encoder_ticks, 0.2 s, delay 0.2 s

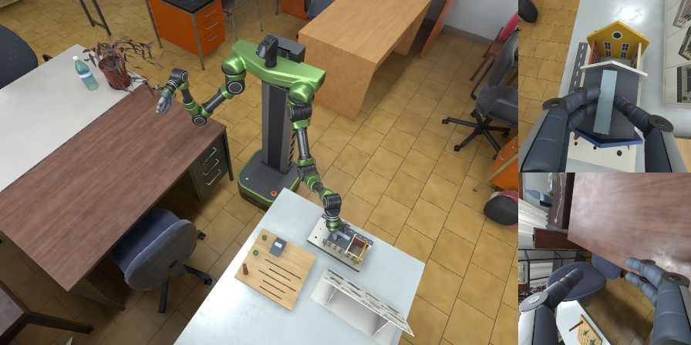R joints 52 38 139 60 -95 160, 483 -469 1157, 70 -9 -71, -69 -32 -65, 60, tips 0 -39 145, 12 38 146, -12 38 146. L joints 48 34 93 6 -84 123, 482 738 886, -15 52 -84, 99 5 -14, 15, tips 0 18 144, 12 -14 146, -12 -14 147. Torso joints 459. Base. Camera 1208 698 2386, -46 -31 -84, -54 84 -1
2643,2483,3625,2733,962,3874,60,0,-39,145,12,38,146,-12,38,146,2590,2436,3101,2113,1089,3453,15,0,18,144,12,-14,146,-12,-14,147,459,0,0,2048

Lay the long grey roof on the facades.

2643,2483,3625,2733,962,3874,60,0,-39,145,12,38,146,-12,38,146,2590,2434,3102,2113,1091,3453,33,0,28,145,12,-24,146,-12,-24,147,459,0,0,2048
